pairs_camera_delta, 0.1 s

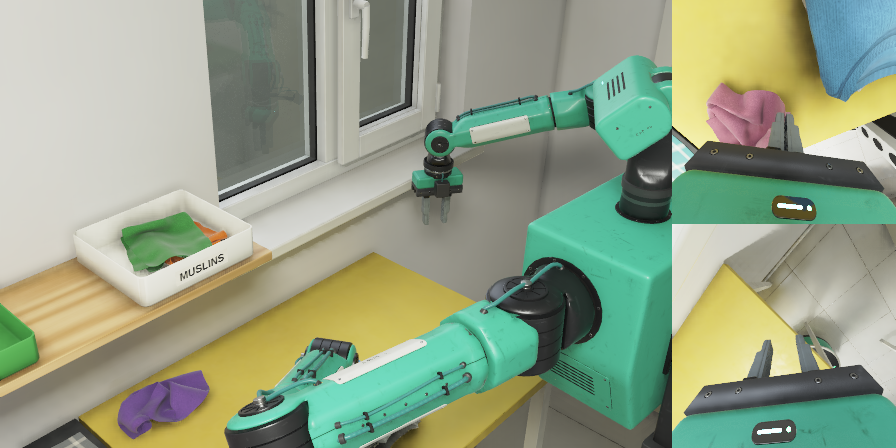R 236 -15 1988, 0 87 49, 98 -10 18, 34. L -8 405 1448, 0 87 49, 99 -6 10, 2. Base. Camera 1907, 0 -87 -49

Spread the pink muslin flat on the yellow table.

R: position x=+0 y=+0 z=+0 | L: position x=-11 y=-22 z=-12 rotation rx=-0.1 ry=+0.0 rz=+0.1 grip=-2 | base forward=+0 left=+0 turn_left=+0.0
